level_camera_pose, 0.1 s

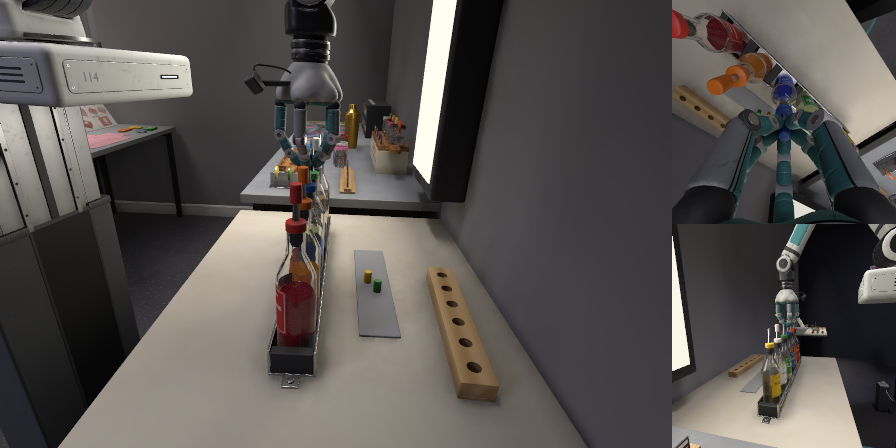R -41 135 599, 0 100 0, 23 1 97, 13, tips 0 -15 146, 15 -5 146, 9 12 146, -8 11 146, -14 -4 146. Base. Camera 401, 2 39 92, 100 -4 0
R490534400500600500523501597013t500500500i500500500m500500500r500500500l500500500 B500500500

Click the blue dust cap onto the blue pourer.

R492530400500600500520500598016t500497500i503499500m502502499r499502499l498499500
